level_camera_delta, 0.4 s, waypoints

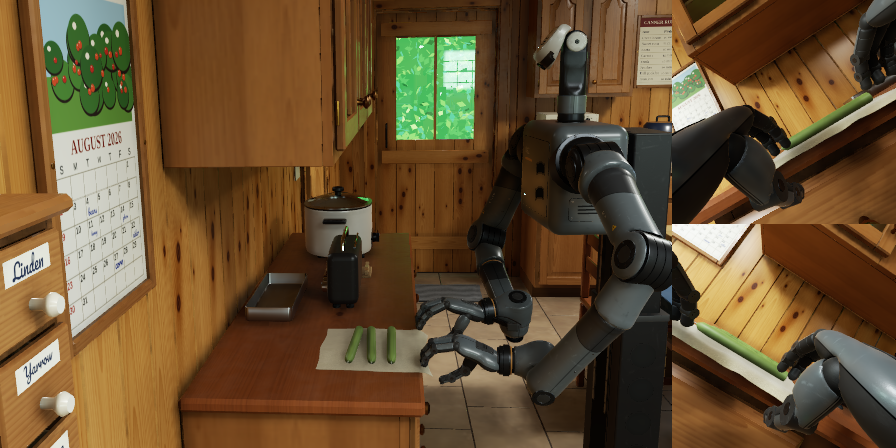R 216 605 1614, -74 67 -9, -68 -74 5, 48, tips 17 14 124, 26 79 125, 6 79 125, -15 79 121. L 206 620 1448, -77 61 21, 61 79 -5, 48, tips 17 -15 124, 26 -79 125, 6 -79 125, -15 -79 121. Base. Camera 1519, 0 20 98, 100 2 0

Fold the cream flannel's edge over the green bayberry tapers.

R508519505501500508501t500500500i500500500r500500500 L499501503500500500501t500500500i500500500m500499500r500500500 B500500500
